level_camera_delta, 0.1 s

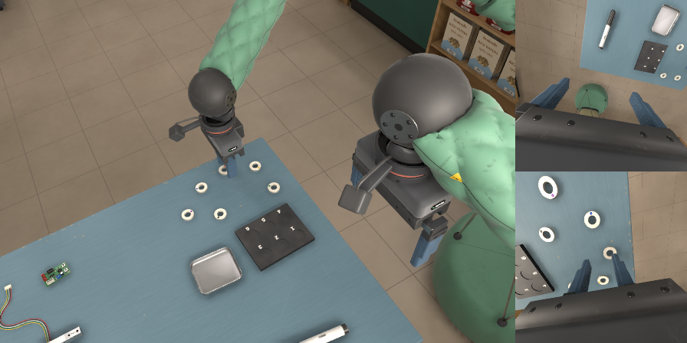R -123 756 634, 0 100 0, -49 0 87, 38. L 132 510 319, 0 100 0, -49 0 87, 110. Camera 1644, -6 78 63, 100 7 0

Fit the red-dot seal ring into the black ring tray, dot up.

R491508512500500500500 L500500500
